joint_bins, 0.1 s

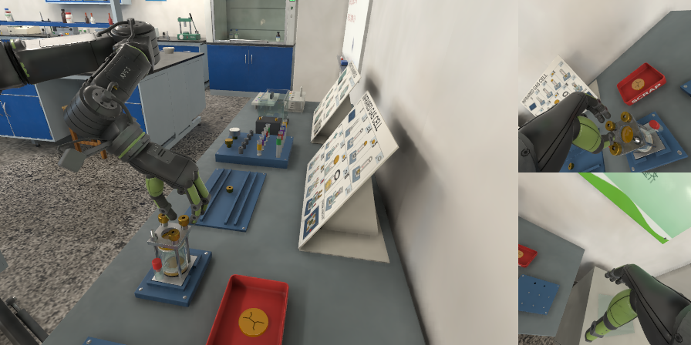R joints 117 37 -76 94 82 -98 56, 501 -147 424, 0 0 -100, 100 0 0, 96, tips 15 -12 123, 21 106 124, 4 106 125, -13 107 122, -28 104 102. L joints 105 59 -114 124 47 -80 91, 472 283 138, 5 12 -99, -94 -33 -8, 26, tips 15 -26 124, 23 -67 126, 6 -67 126, -10 -40 66, -22 -40 59. Torso joints 449. Base. Camera 787 -55 467, -38 79 -48, 90 44 1

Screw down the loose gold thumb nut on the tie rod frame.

128 128 128 128 128 128 128 255 128 128 128 128 128 128 128 128 128 128 128 128 128 128 128 126 112 130 114 145 103 163 68 128 128 128 128 128 128 128 128 128 128 128 128 128 128 128 128 128 128 128
